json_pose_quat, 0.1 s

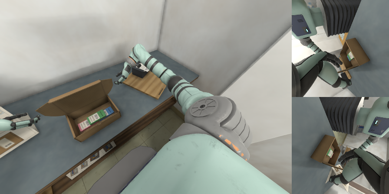R 541 -240 179, 51 60 -61, -79 61 -6, 47, tips 12 10 105, 18 69 105, 3 69 105. L 554 174 179, 47 -63 -62, 83 56 6, 48, tips 13 -9 104, 18 -70 105, 3 -70 105. Base. Camera 103 -53 591, 43 -45 -79, -66 -75 7
{"right": {"position": [0.541, -0.240, 0.179], "rotation": [0.405, -0.405, 0.802, 0.170], "gripper": 0.047, "thumb": [0.012, 0.010, 0.105], "index": [0.018, 0.069, 0.105], "middle": [0.003, 0.069, 0.105]}, "left": {"position": [0.554, 0.174, 0.179], "rotation": [0.398, 0.434, 0.788, -0.180], "gripper": 0.048, "thumb": [0.013, -0.009, 0.104], "index": [0.018, -0.070, 0.105], "middle": [0.003, -0.070, 0.105]}, "base": [0.000, 0.000, 0.000]}

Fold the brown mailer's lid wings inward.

{"right": {"position": [0.544, -0.240, 0.177], "rotation": [0.414, -0.410, 0.795, 0.168], "thumb": [0.012, 0.010, 0.104], "middle": [0.004, 0.070, 0.106]}, "left": {"position": [0.557, 0.173, 0.177], "rotation": [0.406, 0.439, 0.781, -0.179], "index": [0.018, -0.069, 0.105]}}
